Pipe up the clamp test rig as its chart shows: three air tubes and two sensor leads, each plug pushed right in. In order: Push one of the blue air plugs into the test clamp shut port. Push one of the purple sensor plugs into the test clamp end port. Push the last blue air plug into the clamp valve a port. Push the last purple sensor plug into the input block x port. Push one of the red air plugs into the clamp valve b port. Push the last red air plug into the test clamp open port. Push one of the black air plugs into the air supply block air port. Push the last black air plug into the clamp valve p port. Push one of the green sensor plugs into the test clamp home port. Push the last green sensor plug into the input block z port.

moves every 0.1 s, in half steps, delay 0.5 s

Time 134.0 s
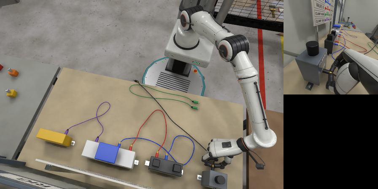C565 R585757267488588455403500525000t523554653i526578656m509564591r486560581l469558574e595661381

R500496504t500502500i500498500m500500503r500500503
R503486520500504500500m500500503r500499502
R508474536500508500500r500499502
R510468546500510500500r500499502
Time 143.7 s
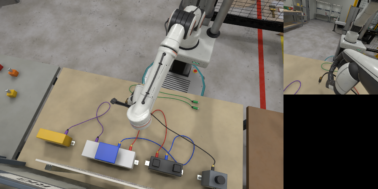C565 R481726349465592517543500590000t525557654i527575656m509564588r486561579l469559572e536639395

hold
hold
hold
hold
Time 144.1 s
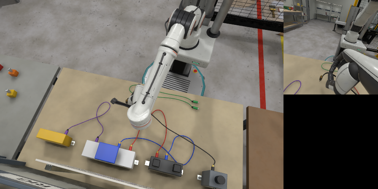C565 R481726349465592517543500590000t525557655i527575657m509564588r486561579l469559572e536639396

hold
hold
hold
hold
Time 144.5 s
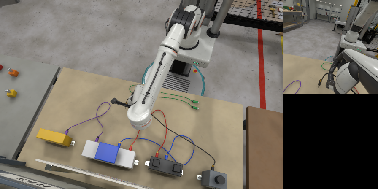C565 R481726349465592517543500590000t525557655i527575657m509564588r486561579l469559572e536639396

hold
hold
hold
hold
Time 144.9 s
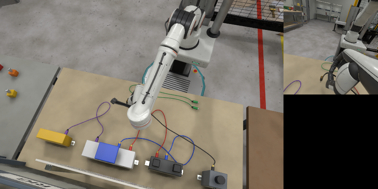C565 R481726349465592517543500590000t525557655i527575657m509564588r486561579l469559572e536639396

hold
hold
hold
hold
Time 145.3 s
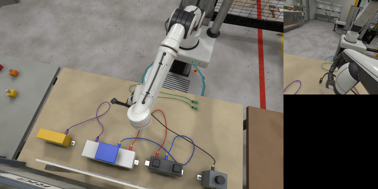C565 R481726349465592517543500590000t525557655i527575657m509564588r486561579l469559572e536639396

hold
hold
hold
hold
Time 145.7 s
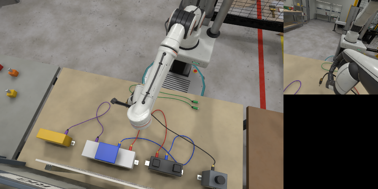C565 R481726349465592517543500590000t525557655i527575657m509564588r486561579l469559572e536639396

hold
hold
hold
hold
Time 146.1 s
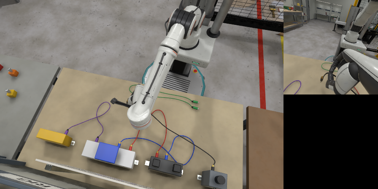C565 R481726349465592517543500590000t525557655i527575657m509564588r486561579l469559572e536639396

hold
hold
hold
hold
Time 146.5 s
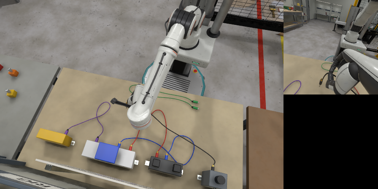C565 R481726349465592517543500590000t525557655i527575657m509564588r486561579l469559572e536639396

hold
hold
hold
hold
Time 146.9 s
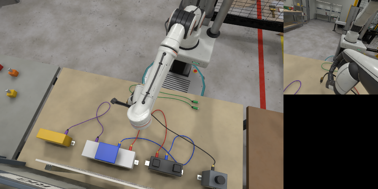C565 R481726349465592517543500590000t525557655i527575657m509564588r486561579l469559572e536639396

hold
hold
hold
hold
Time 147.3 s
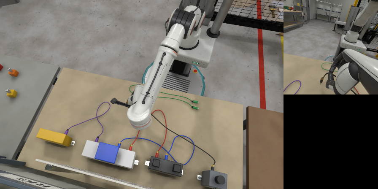C565 R481726349465592517543500590000t525557655i527575657m509564588r486561579l469559572e536639396

hold
hold
hold
hold
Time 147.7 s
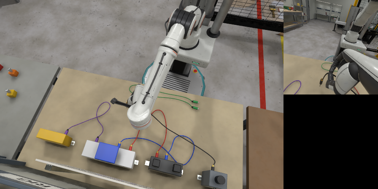C565 R481726349465592517543500590000t525557655i527575657m509564588r486561579l469559572e536639396

hold
hold
hold
hold
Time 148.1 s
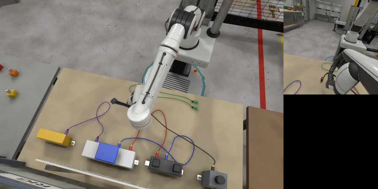C565 R481726349465592517543500590000t525557655i527575657m509564588r486561579l469559572e536639396

hold
hold
hold
hold
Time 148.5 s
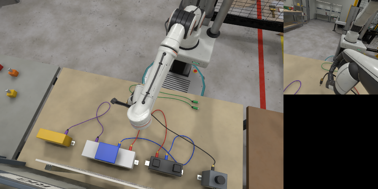C565 R481726349465592517543500590000t525557655i527575657m509564588r486561579l469559572e536639396

hold
hold
hold
hold
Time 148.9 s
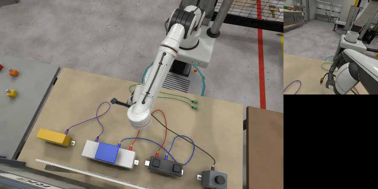C565 R481726349465592517543500590000t525557655i527575657m509564588r486561579l469559572e536639396

hold
hold
hold
R495510504500498500500
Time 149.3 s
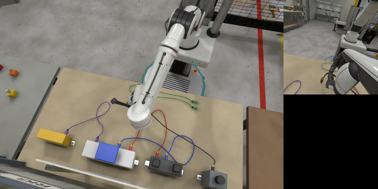C565 R481726349465592517543500590000t525557655i527575657m509564588r486561579l469559572e536639396

R490522506500496500500
R497528505500496500500
R511526501500494500500t501505497i501495497
R527522496499492502500t501506497i501494497
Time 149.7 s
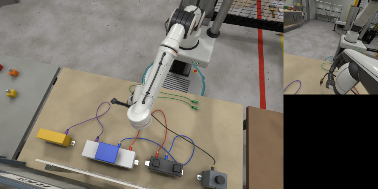C565 R481726349465592517543500590000t525557655i527575657m509564588r486561579l469559572e536639396

R538520493499492502500i501495498
R539522494500492500500i501494497
R539530494500492500500t500505498i500495498
R535536493500492500500
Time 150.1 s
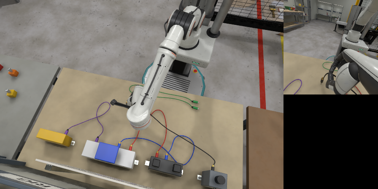C565 R479731350464592516541500591000t525557655i527575657m509564588r486561579l469559572e536640395

R534540495498492499500
R531542496498492499500t501507497i501494497
R529542497500492500500t501508496i502493496
R526544498500490500500t501509496i502492496
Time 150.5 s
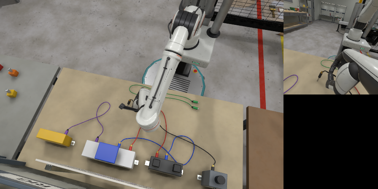C565 R487736348463592515536500593000t525557655i527575656m509564588r486561579l469559572e540639394

R523546499498490499500t501508496i501493496
R519542499498494499500t501508496i501492496
R514538498499496497500t501509495i501491495
R510536498499496497500t501511495i502490495
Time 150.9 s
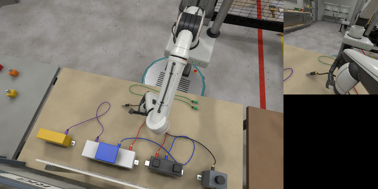C565 R494745346461591512530500595000t524557655i526575657m509564588r486561579l469559572e544640392

R506530501498496499500t501510495m500500501
R504516502t501504497i501496497m500500503r500499502l501499502
R501506503t500493499i499508499m500499506r500498505l501497507
Rt500486501i498515500m500499513r500497512l501498508
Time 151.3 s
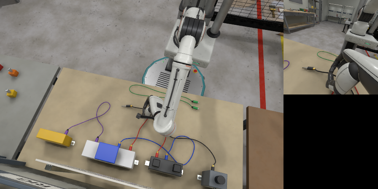C565 R499755345460591510524500597000t525557655i526575657m509564588r486561579l469559572e546643389

Rt500485501i498516500m500499508r500498507l501498510
Rl501499506
Rt500497499i500503500m499500503r500500503
Rm499500506l500500501
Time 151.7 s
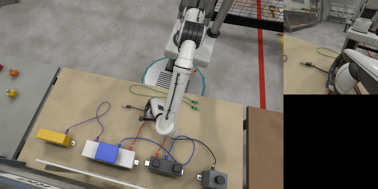C565 R500762345460591509522500598000t525557655i527575657m509564589r486561580l469559572e547646387

Rt500501500i500499500r500500503
Rr500500502
R501500503
hold
